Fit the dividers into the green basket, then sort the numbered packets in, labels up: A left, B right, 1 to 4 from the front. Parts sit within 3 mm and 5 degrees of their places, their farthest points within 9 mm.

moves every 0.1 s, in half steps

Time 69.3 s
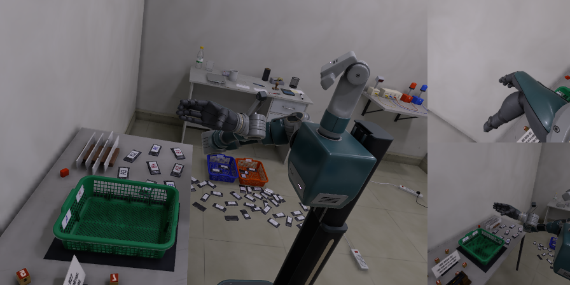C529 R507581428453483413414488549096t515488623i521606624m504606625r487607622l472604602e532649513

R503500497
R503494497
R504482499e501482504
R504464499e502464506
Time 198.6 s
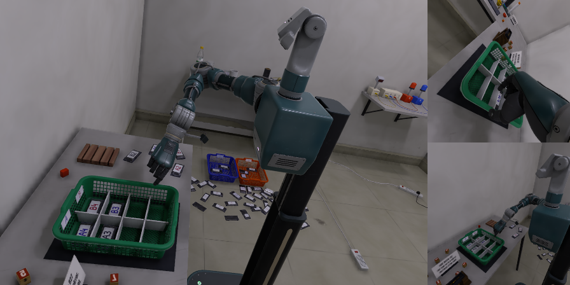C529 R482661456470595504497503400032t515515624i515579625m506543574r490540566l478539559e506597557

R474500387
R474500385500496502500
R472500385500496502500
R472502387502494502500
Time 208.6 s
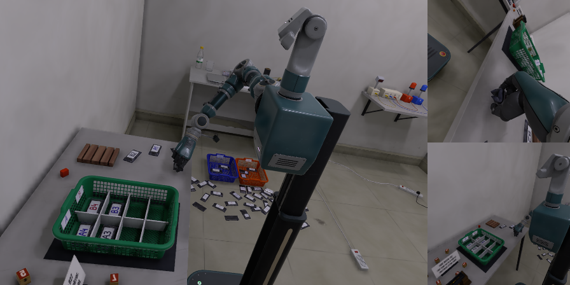C529 R499691521470595503488499401014t516527623i516567624m506545564r490543557l478542551e558591586

Rt500499501i500500501m500500502r500499502l501499502
Rm500499503r500499503l501499503
Rt500501500i500498500m500499504r500499503l500499503
Ri500499500m500499504r500499503
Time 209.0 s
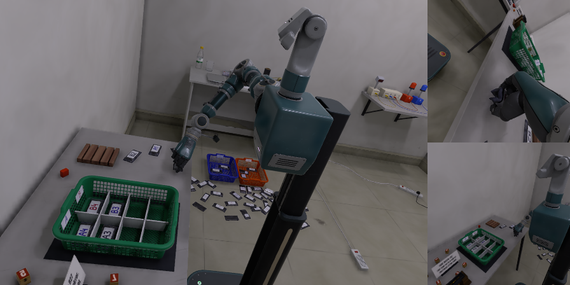C529 R499691521470595503488499401017t516524624i516569626m507544566r490542560l478541554e558591586

R501494496t500501500m500500504r500499503l500499502
R501478496t500501500l501499502
R501458496i500499499m500500504r500500502l501499502
R501434496r500500502
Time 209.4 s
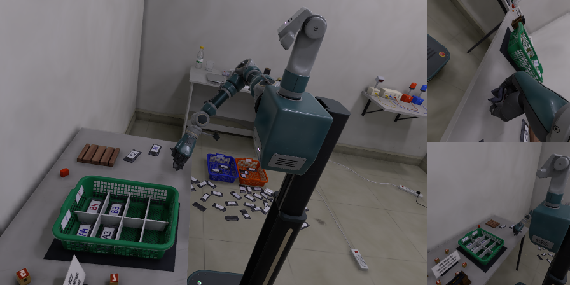C529 R499689521470595503488499401019t516523625i515571626m507543569r490541562l479539556e561589586

R501414496t499502500l500500501
R497398484l500500501
R495398468502498500500m500500503
R485418438r500500501
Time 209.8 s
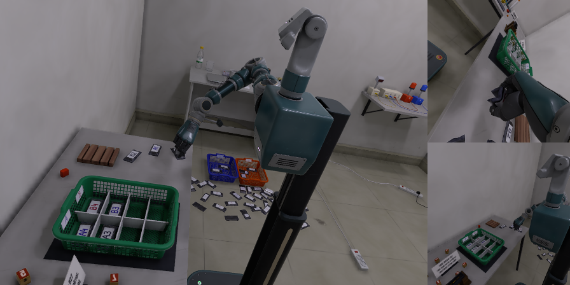C529 R499668518470595503489499401020t516522625i515572625m507543570r490541564l478539558e570585586

R476446411502496500500
R471474391502496500500
R470490385502496502500e373518481
R474498383502496502500i500497500e362512467
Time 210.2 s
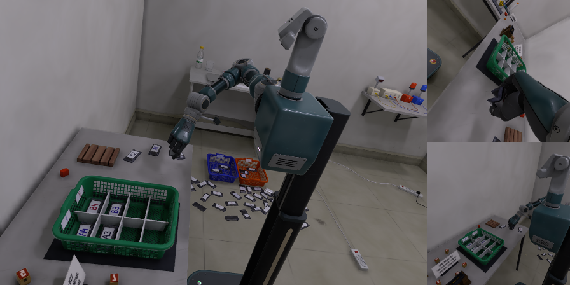C529 R494661501470595503491501400020t515522625i515572625m507543571r490541565l478539558e551589584

R474498383500496502500e362510453
R476502382500496500500
R474502385502496500500
R474500385502496500500
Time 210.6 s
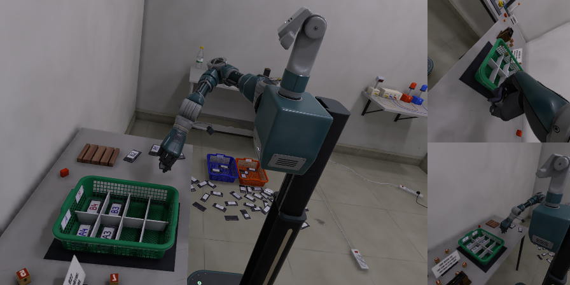C529 R488661478470595504494502400021t515522625i515572626m507543571r490541565l478539558e523593572

R474498385500496502500
R476500384500496502500
R474500385502494502500e414516401
R474500385e423510394
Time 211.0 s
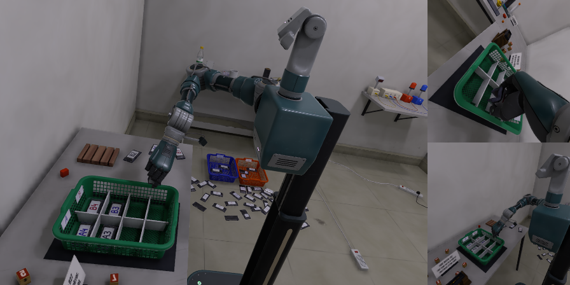C529 R482661454470595504497503400020t515522625i515572626m507543571r490541565l478539558e502598553

R472500385500496500500e435508392
R474500385500496500500e444508390
R474502387502494502500e453506390
R475514393e465514392
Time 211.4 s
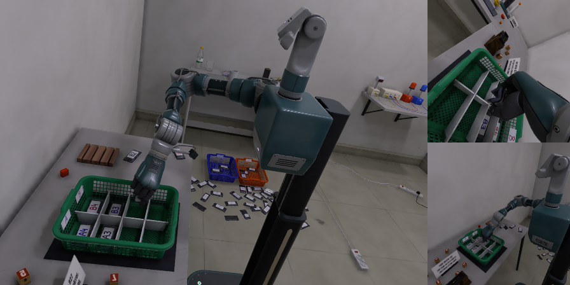C529 R475661428470595504501505400020t515522625i515572626m507543571r490541565l478539558e490599530

R478534406500496502500e478522406
R487560437
R497578468
R501580492
